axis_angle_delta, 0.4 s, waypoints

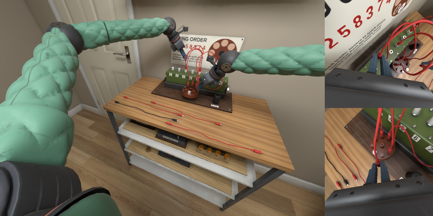R 767 84 972, 30 47 -83, 84 -54 0, 10. L 958 237 1071, 32 -48 -82, -83 -55 0, 10. Base. Camera 142 37 1305, 70 32 -64, 41 -91 0

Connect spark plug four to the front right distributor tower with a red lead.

right position: 2.5 1.9 -0.5; rotation: 0.74 -0.54 -0.41 14.5; gripper: 0.0
left position: -2.0 -5.3 -2.0; rotation: -0.73 -0.54 0.43 13.6; gripper: 0.0
base: 0.0 0.0 0.0
